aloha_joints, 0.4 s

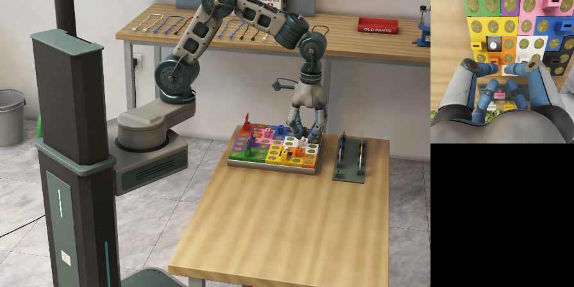R joints -11 68 22 99 0 60 -47, 434 -300 901, -1 1 -100, 98 -19 -1, 31, tips 0 -25 158, 25 0 158, 0 25 157, -25 0 158. Torso joints 538. Base. Camera -1010 -1463 1740, 61 66 -43, 74 -68 1
[-0.191, 1.192, 0.390, 1.723, 0.008, 1.045, -0.818, 0.19, 0.000, -0.025, 0.158, 0.025, 0.000, 0.158, 0.000, 0.025, 0.157, -0.025, 0.000, 0.158, 0.538, 0.000, 0.000, 0.000]

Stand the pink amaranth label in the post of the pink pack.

[0.008, 0.980, 0.634, 1.409, -0.009, 1.097, -0.798, 0.19, 0.000, -0.025, 0.158, 0.025, 0.000, 0.158, 0.000, 0.025, 0.158, -0.025, 0.000, 0.158, 0.539, 0.000, 0.000, 0.000]
